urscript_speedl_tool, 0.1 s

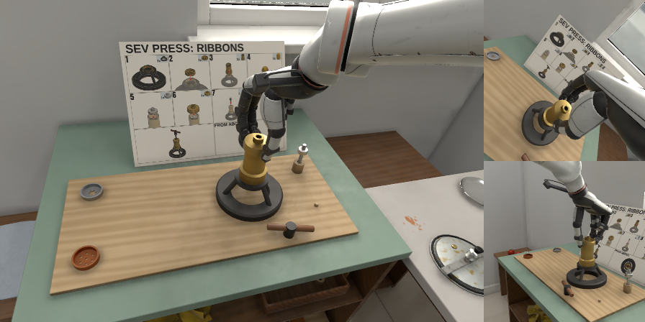R 71 387 509, -1 100 -1, -43 1 90, 51, tips 21 29 176, 34 101 178, 9 101 178, -14 59 80, -31 59 73. Camera 559, 7 65 75, 99 -10 0

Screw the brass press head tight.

speedl(in_tool([-0.003, -0.001, 0.001, 0.05, -0.06, 0.81]), a=5)
rq_move(189)
set_thumb([0.000, 0.000, 0.000])
set_index([0.000, 0.000, 0.000])
set_middle([0.000, 0.000, 0.000])
set_ring([0.000, 0.000, 0.000])
set_little([0.000, 0.000, 0.000])
